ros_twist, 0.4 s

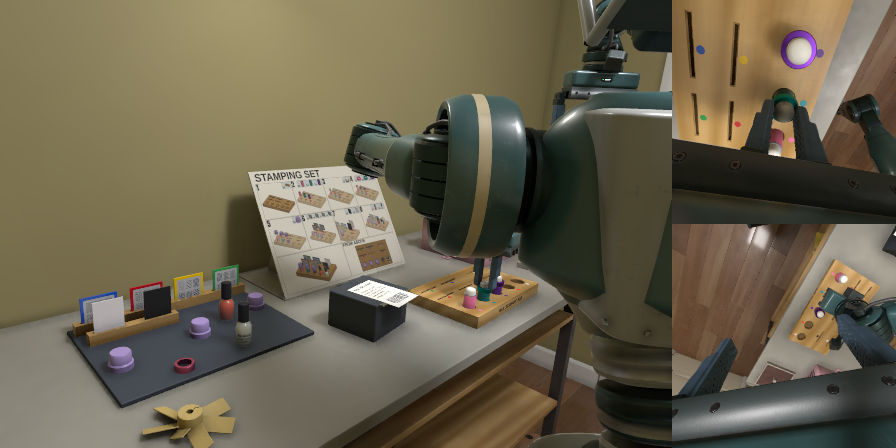R 409 -69 379, 0 0 -100, 0 100 0, 110. L 482 63 69, 2 -1 -100, -64 -77 0, 22. Base. Camera -482 317 414, 97 8 -24, 9 -99 5

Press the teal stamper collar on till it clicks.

right_twist: {linear: {x: 0.000, y: 0.000, z: 0.000}, angular: {x: 0.00, y: 0.00, z: 0.00}}
right_gripper: {position: 0.110}
left_twist: {linear: {x: -0.022, y: 0.035, z: 0.110}, angular: {x: 0.00, y: 0.00, z: 0.00}}
left_gripper: {position: 0.046}
cmd_vel: {linear: {x: 0.000, y: 0.000}, angular: {z: 0.000}}
